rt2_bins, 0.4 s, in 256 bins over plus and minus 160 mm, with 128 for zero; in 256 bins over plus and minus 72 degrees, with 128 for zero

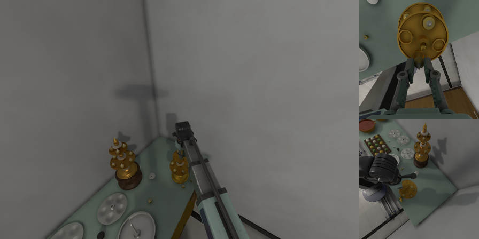R 484 473 277, 0 0 -100, 93 -38 0, 19. Base. Camera 31 216 909, 71 43 -56, 52 -85 0

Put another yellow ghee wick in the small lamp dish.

0 128 129 119 128 128 128 213 128 128 128
